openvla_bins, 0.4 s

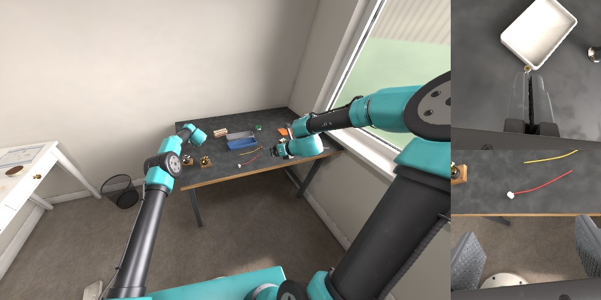R 245 1 750, -41 11 91, 88 -20 42, 94. L -221 -60 1101, -31 10 95, 88 -35 32, 2. Camera 739, 0 -75 -66

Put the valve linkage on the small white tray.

128 128 128 128 128 128 255 116 104 148 153 155 167 12
